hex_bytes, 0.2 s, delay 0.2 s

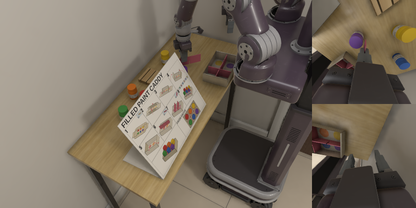R 300 824 1215, 1 100 -1, 7 1 100, 62. L 50 863 1033, -1 100 0, -25 0 97, 2. Base. Camera 969, -8 75 65, 99 10 0

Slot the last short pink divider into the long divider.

80080080080080080056563E8348057F87EA9BCFFF800800800
